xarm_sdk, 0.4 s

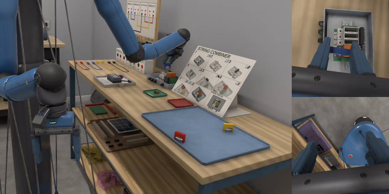R 359 -269 53, 11 -2 -99, -79 -61 -8, 94. L 164 763 150, -52 36 -77, 58 82 -1, 39. Base. Camera 888 -737 472, -47 82 -32, 85 52 8
right.set_servo_cartesian([358.8, -268.5, 53.5, -175.5, -4.9, -52.9])
right.set_gripper_position(850)
left.set_servo_cartesian([163.8, 763.2, 150.3, -179.4, -39.4, 144.5])
left.set_gripper_position(350)
base.move(0.0, 0.0, 0.0)

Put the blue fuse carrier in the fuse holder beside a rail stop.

left.set_servo_cartesian([124.7, 825.8, 133.8, -180.3, -39.6, 151.6])
left.set_gripper_position(258)
